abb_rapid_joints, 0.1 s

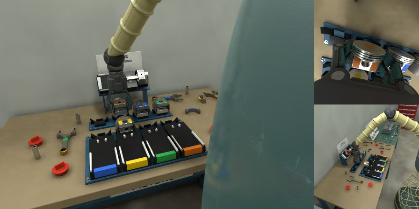R joints 123 -3 11 79 -10 -44 32, 877 -89 81, 0 0 -100, -28 -96 0, 76. Torso joints 680. Base. Camera 61 226 473, 77 -49 -41, -55 -83 -4
MoveAbsJ [122.9,-3.4,10.9,79.0,-10.4,-44.3,32.3], vmax, fine, tool0;
g_MoveTo 76.3;
Set_torso [680.4];
Set_base [0.0,0.0,0.0];

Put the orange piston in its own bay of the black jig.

MoveAbsJ [127.0,-2.1,11.7,81.1,-11.0,-46.6,32.5], vmax, fine, tool0;
g_MoveTo 68.4;
Set_torso [679.3];
Set_base [0.1,0.0,0.0];
